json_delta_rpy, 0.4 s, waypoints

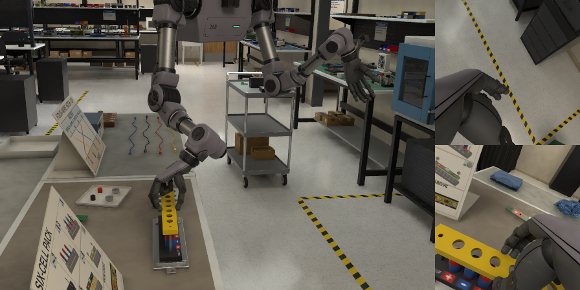R 387 -514 116, 19 -16 -97, -59 -80 1, 35, tips 15 22 124, 23 72 125, 5 72 125, -12 43 56, -28 40 51. L 526 349 388, 81 -4 -58, 45 -61 66, 96, tips 15 12 123, 26 -105 124, 5 -106 125, -16 -106 122, -40 -102 103. Base. Camera 1371 -1273 672, -69 67 -29, 69 72 2

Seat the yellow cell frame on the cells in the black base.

{"right": {"position": {"x": 0.4, "y": -0.4, "z": -5.9}, "grip": 0.22, "thumb": {"thumb_x": 3.0, "thumb_y": 16.0, "thumb_z": -4.0}, "index": {"index_x": -0.8, "index_y": -8.4, "index_z": -2.5}, "middle": {"middle_x": 0.0, "middle_y": -7.7, "middle_z": -2.2}, "ring": {"ring_x": 0.1, "ring_y": 0.0, "ring_z": -0.1}, "little": {"little_x": 0.4, "little_y": -0.7, "little_z": 0.6}}, "left": {"position": {"x": 0.0, "y": 0.4, "z": 0.1}, "rotation": {"roll": 0.1, "pitch": 0.0, "yaw": 0.1}, "thumb": {"thumb_x": 0.0, "thumb_y": -0.1, "thumb_z": 0.0}}}
